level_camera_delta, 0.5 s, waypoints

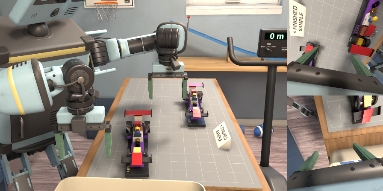R -157 400 681, 1 100 0, 100 -1 0, 110. L 82 371 1029, 0 100 0, -100 0 0, 109. Base. Camera 528, 0 34 94, 100 1 0

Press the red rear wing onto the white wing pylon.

R388474430500499502500 L499500500499500499500 B500500500
